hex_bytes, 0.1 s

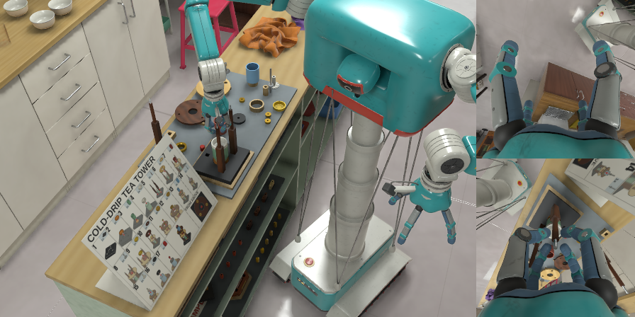R -117 1069 1132, -1 100 0, -82 -1 57, 25, tips 0 -19 123, 19 0 123, 0 19 123, -19 0 123. L 356 905 641, 0 100 0, -69 0 73, 126, tips 0 73 123, 73 0 123, 0 -73 123, -73 0 123. Base. Camera 2118, -4 73 68, 100 5 0

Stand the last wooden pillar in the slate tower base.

80A839755800800800CC2800800800800800800800800800800800800800800800800800800000800800800800800800800800800800800800800800800
